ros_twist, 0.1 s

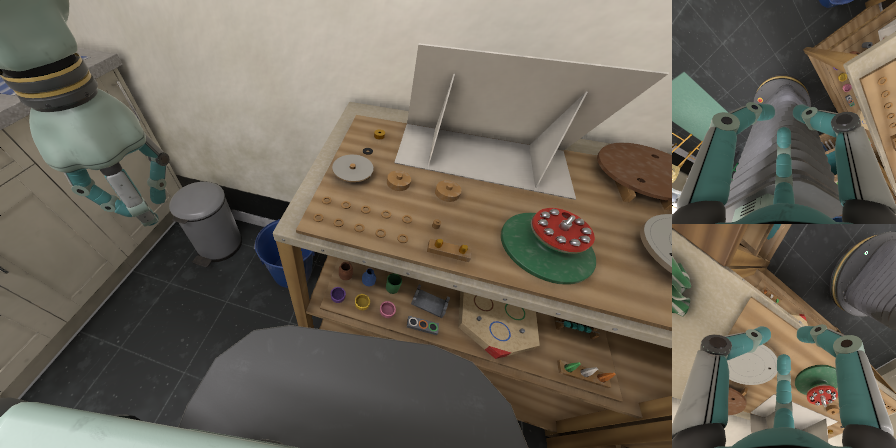R 310 -605 1035, -1 2 -100, 3 100 2, 35, tips 0 -26 146, 22 13 146, -22 13 146. L 330 299 1073, 0 0 -100, 97 -26 0, 25, tips 0 21 146, 18 -10 147, -18 -10 146. Base. Head 8 50. Camera 101 10 1357, 63 9 -77, 14 -99 0

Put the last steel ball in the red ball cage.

right_twist: {linear: {x: -0.191, y: 0.132, z: -0.057}, angular: {x: 0.06, y: 0.04, z: 0.11}}
right_gripper: {position: 0.036}
right_thumb: {thumb_x: 0.000, thumb_y: 0.000, thumb_z: 0.000}
right_index: {index_x: 0.000, index_y: 0.000, index_z: 0.000}
right_middle: {middle_x: 0.000, middle_y: 0.000, middle_z: 0.000}
left_twist: {linear: {x: 0.000, y: 0.000, z: 0.000}, angular: {x: 0.00, y: 0.00, z: 0.00}}
left_gripper: {position: 0.025}
left_thumb: {thumb_x: 0.000, thumb_y: 0.000, thumb_z: 0.000}
left_index: {index_x: 0.000, index_y: 0.000, index_z: 0.000}
left_middle: {middle_x: 0.000, middle_y: 0.000, middle_z: 0.000}
cmd_vel: {linear: {x: 0.000, y: 0.000}, angular: {z: 0.00}}
head: {pan: 0.00, tilt: 0.00}
